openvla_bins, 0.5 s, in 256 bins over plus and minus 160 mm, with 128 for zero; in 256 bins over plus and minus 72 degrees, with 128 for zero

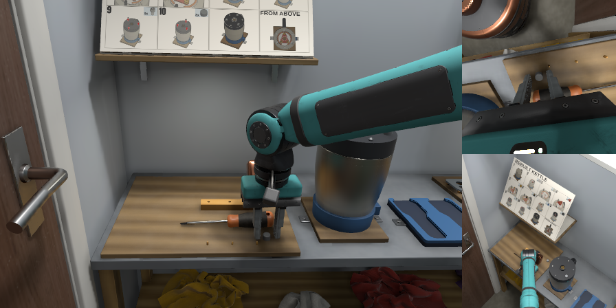R 74 160 684, -3 91 40, -99 2 -10, 30. Base. Camera 451, 3 -91 -41

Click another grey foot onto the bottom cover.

128 129 128 128 128 128 15 128 128 128
